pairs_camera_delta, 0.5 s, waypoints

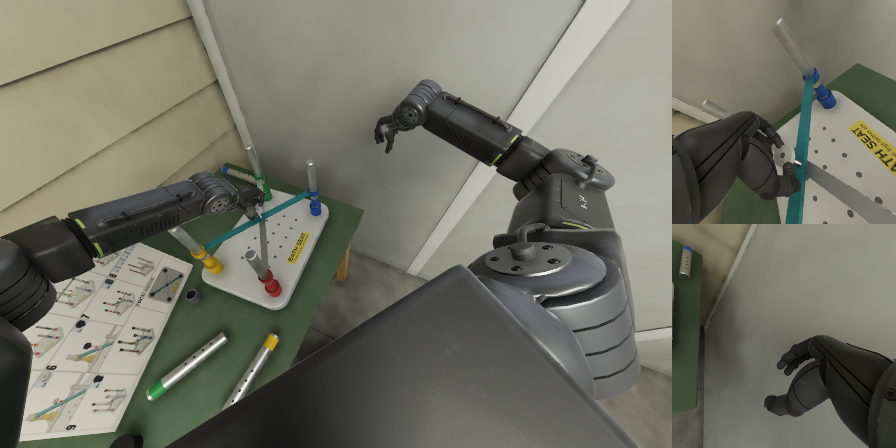R 145 -240 680, 4 52 85, -34 -79 51, 37, tips 13 15 105, 20 64 106, 6 64 105, -9 34 55, -18 33 50. L -229 -37 663, -1 57 82, -25 79 -55, 12, tips 14 -22 91, 14 -55 91, 5 -38 53, -9 -35 47, -18 -35 42. Base. Camera 711, 0 -57 -82

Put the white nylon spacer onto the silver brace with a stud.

R: position x=+0 y=+0 z=+0 rotation rx=+0.0 ry=+0.0 rz=+0.0 grip=+1 thumb thumb_x=+0 thumb_y=+0 thumb_z=+0 index index_x=+0 index_y=+0 index_z=-1 middle middle_x=+0 middle_y=+0 middle_z=+0 ring ring_x=+0 ring_y=+0 ring_z=-1 little little_x=+0 little_y=+0 little_z=+0 | L: position x=+0 y=+9 z=+13 rotation rx=-0.6 ry=+0.4 rz=-3.6 grip=-12 thumb thumb_x=+1 thumb_y=-3 thumb_z=-1 index index_x=+1 index_y=+5 index_z=-1 ring ring_x=+0 ring_y=+1 ring_z=+1 little little_x=+0 little_y=+0 little_z=+0 | base forward=+0 left=+0 turn_left=+0.0
